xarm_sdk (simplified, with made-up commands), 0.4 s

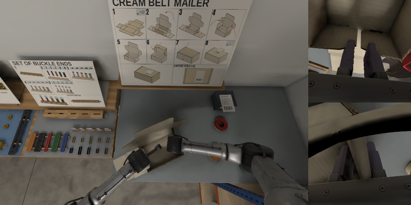R 268 -162 34, 8 -29 -95, 26 -92 31, 26. L 208 54 84, 1 -1 -100, -96 -27 0, 19. Base. Head -8 69. Camera 215 -8 887, 36 -5 -93, -14 -99 0
right.set_servo_cartesian([267.9, -162.1, 34.0, 162.2, -0.1, 15.6])
right.set_gripper_position(235)
left.set_servo_cartesian([207.7, 54.4, 83.9, -179.9, -0.6, -74.4])
left.set_gripper_position(175)
base.move(0.0, 0.0, 0.0)
head.move(-8.0, 68.8)

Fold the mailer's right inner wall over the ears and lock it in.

right.set_servo_cartesian([267.2, -162.4, 22.7, 166.7, -0.3, 15.4])
right.set_gripper_position(212)
left.set_servo_cartesian([207.5, 55.5, 78.8, -179.8, -0.3, -74.4])
left.set_gripper_position(185)
base.move(0.0, 0.1, 0.0)
